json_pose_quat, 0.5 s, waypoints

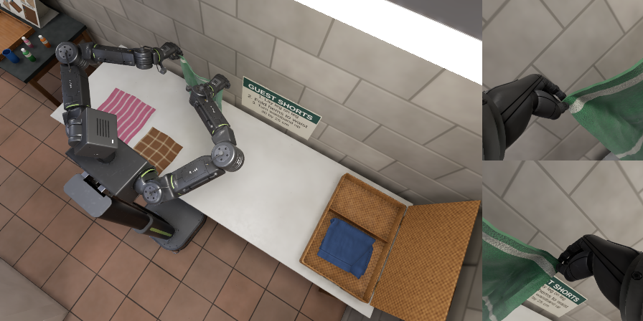R 603 -89 574, 42 2 -91, 91 5 42, 0, tips 14 40 101, 17 51 106, 4 40 102, -10 42 102, -23 43 92. L 603 165 576, 43 -3 -90, -90 5 -43, 0, tips 14 -42 101, 18 -49 106, 3 -39 102, -11 -40 102, -23 -42 92. Base. Camera 57 -578 1583, 29 19 -94, 60 -80 3
{"right": {"position": [0.603, -0.089, 0.574], "rotation": [0.148, 0.672, 0.708, 0.157], "gripper": 0.000, "thumb": [0.014, 0.040, 0.101], "index": [0.017, 0.051, 0.106], "middle": [0.004, 0.040, 0.102], "ring": [-0.010, 0.042, 0.102], "little": [-0.023, 0.043, 0.092]}, "left": {"position": [0.603, 0.165, 0.576], "rotation": [0.150, -0.671, 0.708, -0.160], "gripper": 0.000, "thumb": [0.014, -0.042, 0.101], "index": [0.018, -0.049, 0.106], "middle": [0.003, -0.039, 0.102], "ring": [-0.011, -0.040, 0.102], "little": [-0.023, -0.042, 0.092]}, "base": [0.000, 0.000, 0.000]}

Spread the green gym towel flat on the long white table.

{"right": {"position": [0.607, -0.090, 0.572], "rotation": [0.147, 0.672, 0.709, 0.156], "thumb": [0.017, 0.062, 0.088], "index": [0.017, 0.031, 0.097], "middle": [0.004, 0.038, 0.101]}, "left": {"position": [0.606, 0.163, 0.574], "rotation": [0.150, -0.671, 0.708, -0.159], "thumb": [0.017, -0.064, 0.087], "index": [0.016, -0.028, 0.097], "middle": [0.004, -0.037, 0.101]}, "base": [0.012, -0.143, 0.037]}
